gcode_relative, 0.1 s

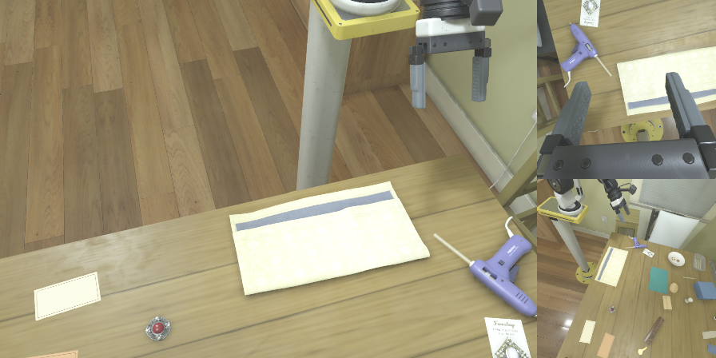R 466 -48 1094, 58 -6 -81, -11 -99 0, 68. Camera 834 -384 1490, -60 17 -79, 27 96 0

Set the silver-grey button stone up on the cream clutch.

G91 G1 X0.1 Y-0.1 Z0.0
